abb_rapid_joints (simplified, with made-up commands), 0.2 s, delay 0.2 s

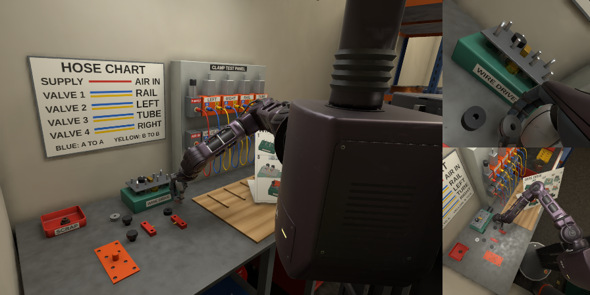R joints 66 88 -100 109 32 -56 98, 385 -470 47, 0 0 -100, 66 -75 0, 25, tips 13 19 105, 20 56 105, 5 56 105, -8 34 52, -17 33 47. Torso joints 727. Base. Camera 203 325 497, 4 -95 -30, -100 -5 4
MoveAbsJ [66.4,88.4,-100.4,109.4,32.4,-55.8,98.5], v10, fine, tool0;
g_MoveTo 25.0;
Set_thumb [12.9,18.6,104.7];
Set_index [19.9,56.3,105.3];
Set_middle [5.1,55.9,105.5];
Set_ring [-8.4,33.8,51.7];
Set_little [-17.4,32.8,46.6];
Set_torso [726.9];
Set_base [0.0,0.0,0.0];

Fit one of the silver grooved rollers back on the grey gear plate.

MoveAbsJ [74.8,82.0,-90.2,101.2,47.4,-80.9,102.2], v300, fine, tool0;
g_MoveTo 9.6;
Set_thumb [12.7,30.8,102.6];
Set_index [18.9,50.3,104.3];
Set_middle [5.1,50.0,103.5];
Set_ring [-8.4,34.7,48.5];
Set_little [-17.7,33.8,44.0];
Set_base [0.1,0.1,0.0];
